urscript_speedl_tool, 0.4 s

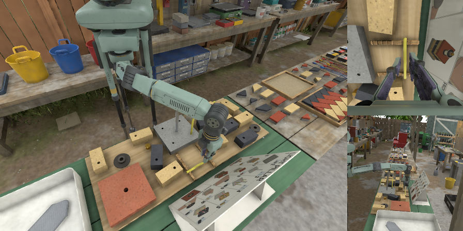R 149 625 381, 0 100 0, 52 0 -85, 20. Base. Camera 715, 1 70 71, 100 -1 0

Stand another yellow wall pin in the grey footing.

speedl(in_tool([0.002, -0.001, 0.039, 0.00, 0.00, -0.01]), a=5)
rq_move(212)
set_base([0.000, 0.000, 0.000])
